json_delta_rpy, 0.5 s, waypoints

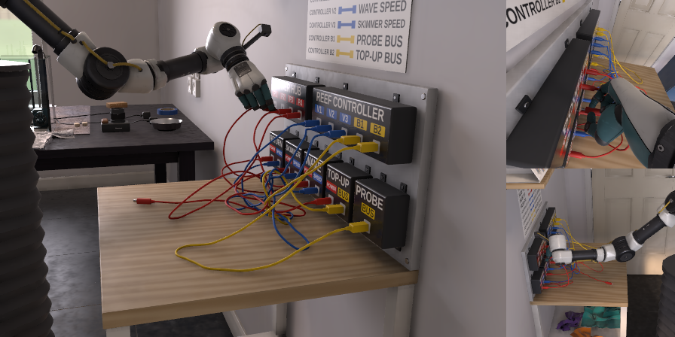R 467 -599 187, 35 -33 -88, -69 -72 0, 0, tips 15 36 106, 18 58 109, 7 46 61, -10 44 55, -22 43 50. Base. Camera -514 -1307 373, 76 59 -26, 62 -79 1

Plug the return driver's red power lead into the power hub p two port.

{"arm": {"position": {"x": -0.3, "y": 0.6, "z": -0.5}, "rotation": {"roll": 0.1, "pitch": 0.1, "yaw": 0.0}, "grip": 0.00, "thumb": {"thumb_x": 3.7, "thumb_y": 12.3, "thumb_z": -6.1}, "index": {"index_x": 3.0, "index_y": -14.8, "index_z": -9.0}, "middle": {"middle_x": 0.0, "middle_y": -1.0, "middle_z": 0.8}, "ring": {"ring_x": -0.2, "ring_y": 0.1, "ring_z": 0.9}, "little": {"little_x": -0.1, "little_y": -0.9, "little_z": 0.9}}, "base": {"forward": -0.1, "left": 0.0, "turn_left": 0.0}}
